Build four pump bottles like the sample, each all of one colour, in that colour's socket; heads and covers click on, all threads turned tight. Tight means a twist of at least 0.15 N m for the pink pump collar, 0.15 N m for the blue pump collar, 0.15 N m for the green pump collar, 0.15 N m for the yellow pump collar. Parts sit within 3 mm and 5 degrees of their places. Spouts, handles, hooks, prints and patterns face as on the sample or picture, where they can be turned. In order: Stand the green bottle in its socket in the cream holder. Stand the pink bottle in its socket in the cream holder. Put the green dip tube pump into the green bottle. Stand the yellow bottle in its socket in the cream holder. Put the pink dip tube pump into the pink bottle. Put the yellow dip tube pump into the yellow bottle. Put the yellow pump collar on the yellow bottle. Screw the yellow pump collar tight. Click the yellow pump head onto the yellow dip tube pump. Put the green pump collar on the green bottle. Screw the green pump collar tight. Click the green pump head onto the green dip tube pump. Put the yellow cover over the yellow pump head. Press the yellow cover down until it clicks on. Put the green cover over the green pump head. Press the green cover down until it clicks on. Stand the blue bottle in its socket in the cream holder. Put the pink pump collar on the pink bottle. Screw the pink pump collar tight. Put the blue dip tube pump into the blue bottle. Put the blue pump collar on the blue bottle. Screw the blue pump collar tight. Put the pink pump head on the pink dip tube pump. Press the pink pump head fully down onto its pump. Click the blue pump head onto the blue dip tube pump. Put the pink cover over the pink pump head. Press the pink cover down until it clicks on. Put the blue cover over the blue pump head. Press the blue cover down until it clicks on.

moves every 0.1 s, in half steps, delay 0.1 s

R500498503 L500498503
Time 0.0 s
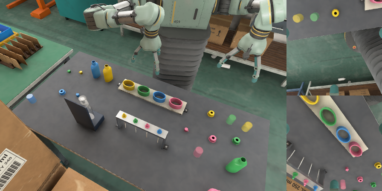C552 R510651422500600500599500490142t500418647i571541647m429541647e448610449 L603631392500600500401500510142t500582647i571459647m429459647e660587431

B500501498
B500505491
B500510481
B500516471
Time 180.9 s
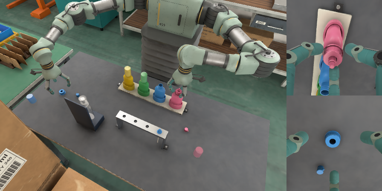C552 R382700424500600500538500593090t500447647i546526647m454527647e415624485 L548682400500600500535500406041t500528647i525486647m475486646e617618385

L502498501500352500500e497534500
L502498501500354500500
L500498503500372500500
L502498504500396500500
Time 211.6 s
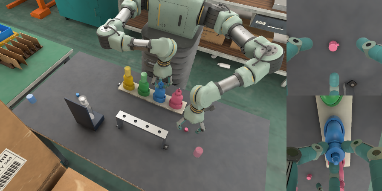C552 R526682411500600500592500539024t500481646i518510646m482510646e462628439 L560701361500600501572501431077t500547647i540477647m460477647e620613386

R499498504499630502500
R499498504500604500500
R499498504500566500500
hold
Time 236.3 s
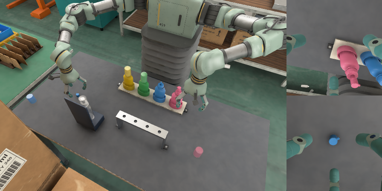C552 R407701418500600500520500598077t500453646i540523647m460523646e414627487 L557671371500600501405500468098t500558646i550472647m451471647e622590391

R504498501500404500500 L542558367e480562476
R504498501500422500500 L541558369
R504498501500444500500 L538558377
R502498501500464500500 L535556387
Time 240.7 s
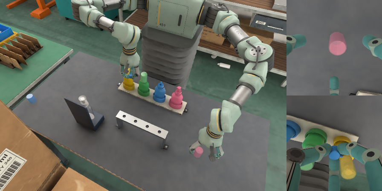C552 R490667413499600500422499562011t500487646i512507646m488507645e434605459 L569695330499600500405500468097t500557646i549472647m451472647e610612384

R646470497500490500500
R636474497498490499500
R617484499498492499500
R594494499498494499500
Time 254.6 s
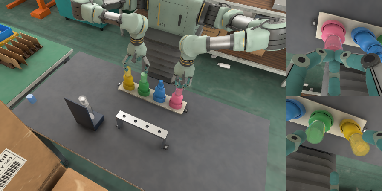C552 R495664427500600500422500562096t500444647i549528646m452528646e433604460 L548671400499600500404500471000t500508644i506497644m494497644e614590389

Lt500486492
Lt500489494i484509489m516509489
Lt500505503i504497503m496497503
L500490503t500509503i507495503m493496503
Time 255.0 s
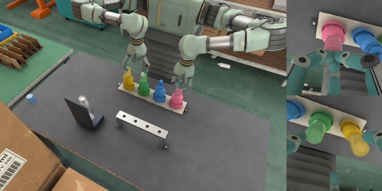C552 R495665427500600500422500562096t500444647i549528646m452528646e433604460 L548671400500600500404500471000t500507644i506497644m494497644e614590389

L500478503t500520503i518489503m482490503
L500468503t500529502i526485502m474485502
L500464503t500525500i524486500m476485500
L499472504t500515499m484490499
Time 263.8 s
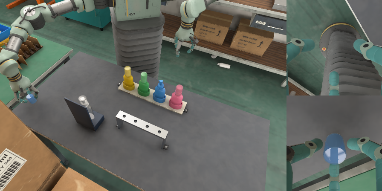C552 R345705408500600500400500497041t500472647i526515647m475515646e363624474 L557665461500600500445500416070t500543647i537479647m463478647e615587497

Rt500504499i497498499m503498499
R503494502t500507497i492496497m508495497
R502484504t500502499i498499499m502499499
R505468504t500505498i493496498m506496498
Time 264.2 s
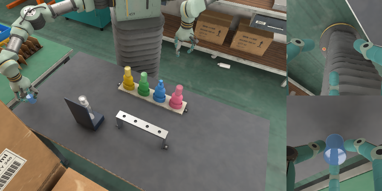C552 R345706408500600500400500497033t500477646i522513646m479513646e363624473 L557665461500600500446500416070t500543647i537479647m463478647e615587497

R516446505t500508497i489493496m510494496
R536426504t500510496i487492494m513493494
R568414505i488493495m512494495
R600412506t500508497i490494496m510495496
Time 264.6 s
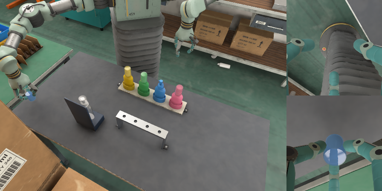C552 R347698408500600500400500497031t500477646i521512646m479512646e361622476 L557665461500600500446500416070t500543647i537479647m463478647e615587497

R624422506500502500500
R640434505t500507497i491495496m509495496
R649446507t500507498m509496497
R651454506e520480470
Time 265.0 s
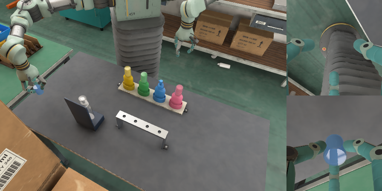C552 R366685409500600500400499498031t500477646i521512646m479512646e360618479 L557665461500600500446500416070t500543647i537479647m463478647e615587497

R653460507501502498500e527478456
R653464507t500506498i493495497m508496497e534474450
R655466508t500504499i495496498m506497498e543480437
R655468508t500503499i496497499m504498499e551478433
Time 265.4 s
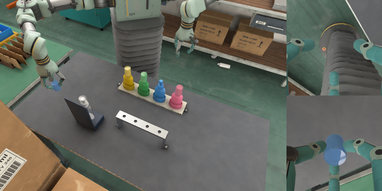C552 R393678409500600500400500499031t500477646i521512646m479512646e363614473 L557665461500600500446500416070t500543647i537479647m463478647e615587497

R656468507t500502499i497498499m503499499
R654468506500502500500t500502499i497499499m502499499
R653468507t500501499i498499499m502500499
R653468507
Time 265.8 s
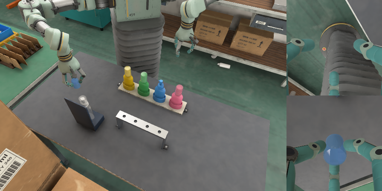C552 R419673410499600500400499499033t500477646i522512646m479513646e372610462 L557665461500600500445500416070t500543647i537479647m463478647e614587497

R655468508501502498500t500503499i496498499m504498499
R655468508t500506498i492496497m507496497
R656468507t500509497i488493495m512493495
R653468507498502499500t500508497m511494495
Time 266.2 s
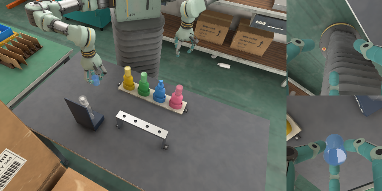C552 R446668410499600500400499500032t500477646i522513646m479513646e387607449 L557665461500600500445500416070t500543647i537479647m463478647e614587497

R653468507t500506498i491495496m509495497
R653468507t500505498i492496497m507496497
R653470507t500504499i493496498m506497498
R653470507i494497498m506498498
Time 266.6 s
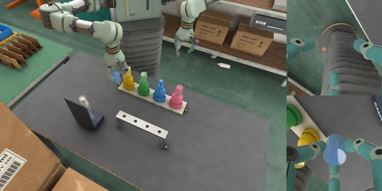C552 R473663411499600500400499501031t500477646i521512646m479512646e408603438 L557665461500600500445500416070t500543647i537479647m463478647e614587497

R653472507500502500500t500503499i495497498m505498498
R651472506t500503499i496498498m504499499
R647476505t500502499i497499498m503499499
R637480506t500501500i497499499m502499500
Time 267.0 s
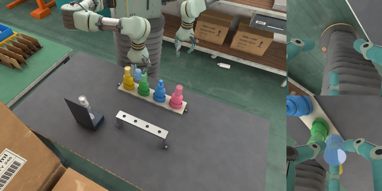C552 R500658411499600500400499502032t500477646i522512646m479513646e433600433 L557665461500600500445500416070t500543647i537479647m463478647e614587497

R616488507
R592496505t500504499i494497498m505497498
R561504505t500504498i495497498m505498498
R535510503500502497500t500502499i497498499m504499499
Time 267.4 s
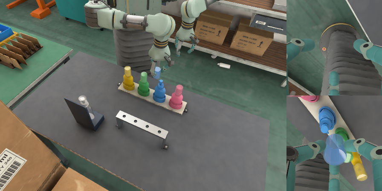C552 R522656412499600500400499502033t500477647i522513646m478513646e455598434 L557665461500600500445500416070t500543647i537479647m463478647e614587497

R513508502t500501499i498499499m502499499
hold
R499498502498500499500t500503499i496498498m504498498
Rt500505498i493496497m507496497
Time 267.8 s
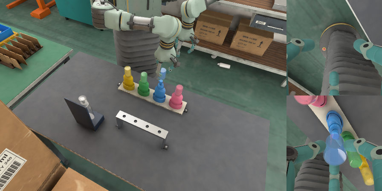C552 R526658412500600501400500503033t500476646i522513646m478513646e460600435 L557665461500600500445500416070t500543647i537479647m463478647e614587497

Rt500508497i489494496m511494495
Rt500509497i488493495m512494495
R496498502t500509497i487493495m513494495
R494498501i488494495m512494495
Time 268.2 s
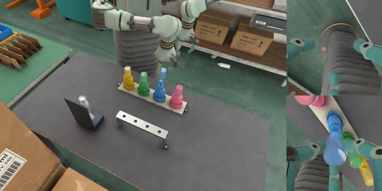C552 R527658412500600500400500503031t500478646i521512646m479512646e460600435 L557665461500600500445500416070t500543647i537479647m463478647e615587497

R490500500t500507497i490495496m510495496
Rt500506498i491496497m509496497
R492498501t500505498i492496497m508496497
Ri493496497m507497497
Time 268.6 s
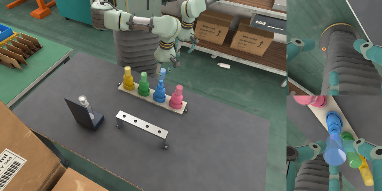C552 R526658412500600500400500503031t500478646i521512646m479512646e459600435 L557665461500600500446500416070t500543647i537479647m463478647e615587497

Rt500504499i494497498m506497498
hold
R498498503
R498506503t500503498i495498498m505498498
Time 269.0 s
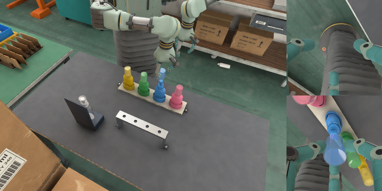C552 R526658412500600500400500503032t500477646i522513646m479512646e459600435 L557665461500600500445500416070t500543647i537479647m463478647e615587497

R499518502t500502499i497498499m504499499
R499536502t500501499i497499499m503499499
R500550503t500504499i494497498m506497498
R499560504t500506498i491495497m509495497
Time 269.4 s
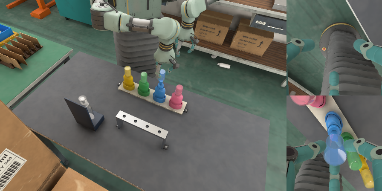C552 R526661411500600500400500503033t500477646i522513646m479513646e459602434 L557665461500600500446500416070t500543647i537479647m463478647e615587497

R498562503t500507498i490495496m510495496
R496556502t500505498i492496497m508496497
R496544502t500504499i493497498m507497498
R498526503t500503499i495498498m505498498
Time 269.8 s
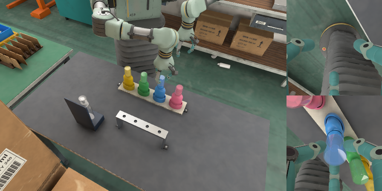C552 R526672412500600500400500503031t500477646i522512646m479512646e459609433 L557665461500600500446500416070t500543647i537479647m463478647e615587497

R498512503t500502499i496499498m504498498
Rt500501499i497499499m503499498
hold
Rt500504499i493497498m507497498
Rt500506498i492496497m508496497
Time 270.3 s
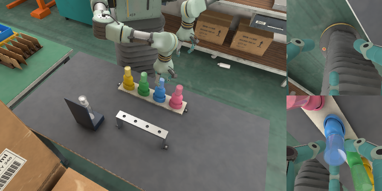C552 R526675412500600500400500503033t500476646i522512646m478512646e459611433 L557665461500600500446500416070t500543647i537479647m463478647e615587497

Rt500502499i497498499m503498499
R496500502t500499500i501500500m499500500
Rt500497500i502501500m498501500
R497498500t500496500i503502500m497502500
R497494500
R499490502t500497500i501501500e504504501
R496478502t500498500e503500500
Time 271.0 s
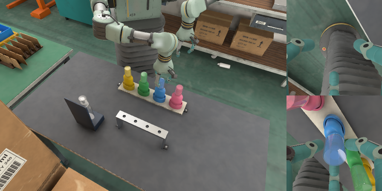C552 R526675412500600500400500503040t500473646i525514646m476514646e459611433 L557665461500600500446500416070t500543647i537479647m463478647e615587497

R493464503i501501501m499501501e502486501
R493458503t500499501e500478503
R496464502
R498478503t500499500m499500500
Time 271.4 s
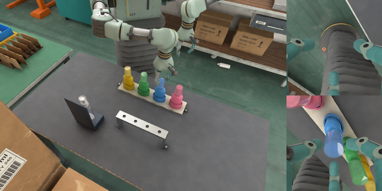C552 R526670412500600500400500503043t500471647i526515647m475515647e458609433 L557665461500600500445500416070t500543647i537479647m463478647e615587497

hold
R496494502
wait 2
R496500502t500502500i497498500m502499500
Rt500510500i490494500m509495500
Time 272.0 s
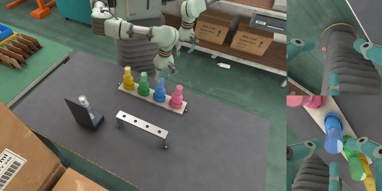C552 R526668412500600500400500503044t500470646i526515647m474515647e458607433 L557665461500600500446500416070t500543647i537479647m463478647e615587497

R498502503t500511500i489494500m510494500
Rt500512500i488493499m511494500
R498504503t500511500i494497499m510494500
R497506500t500505500i495497500m505497500
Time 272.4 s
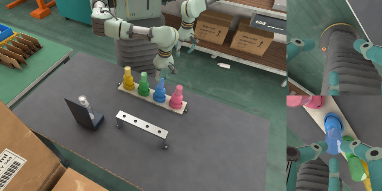C552 R526669412500600500400500503021t500481646i516509647m483510647e458607433 L557665461500600500445500416070t500543647i537479647m463478647e615587497

R496516502t500502500i498499500
R496522502t500505498i492495497m508496496
R498528503t500513493i484491490m516491490
R496536502t500518489i477487483m523487483
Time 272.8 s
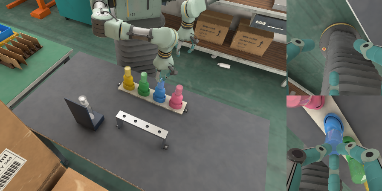C552 R526670412500600500400500503007t500488646i510506646m490506646e458608433 L557665461500600500446500416070t500543647i537479647m463478647e615587497

R494532501t500515491i480488484m520488484
hold
Ri481489486m519489486
hold
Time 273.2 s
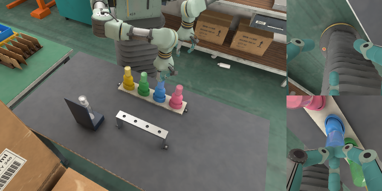C552 R526671412501600499400501503000t500494642i505503642m495503642e458609433 L557665461500600500446499416070t500543647i537479647m463478647e614587497

hold
R493518503
R493506503
R493498503
R493494503
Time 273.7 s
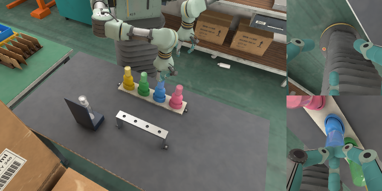C552 R526671412501600500400501503000t500494642i505503643m495503643e458609433 L557665461500600500446500416070t500543647i537479647m463478647e614587497

R493492503t500494503i503502502m497502502
R495494504t500502499i493496496m507496496
Rt500496503i503502503m496502503
Rt500502499i496498498m504498498
